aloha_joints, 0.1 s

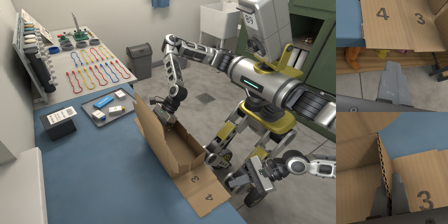R joints 113 32 -119 108 -117 61 -93, 537 -117 827, 61 0 -79, 0 -100 0, 2. L joints 122 92 -138 139 -130 32 -130, 404 238 805, 68 -40 -61, -35 -91 20, 0. Torso joints 243. Base. Camera 764 422 1428, -38 -67 -64, -86 51 -2
[2.125, 1.599, -2.406, 2.419, -2.266, 0.566, -2.277, 0.00, 1.964, 0.554, -2.072, 1.888, -2.039, 1.060, -1.627, 0.02, 0.243, 0.000, 0.000, 0.000]

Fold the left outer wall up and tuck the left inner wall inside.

[2.059, 1.476, -2.430, 2.364, -2.453, 0.498, -2.063, 0.00, 1.948, 0.550, -2.083, 1.887, -2.061, 1.049, -1.613, 0.00, 0.240, 0.000, 0.000, 0.000]
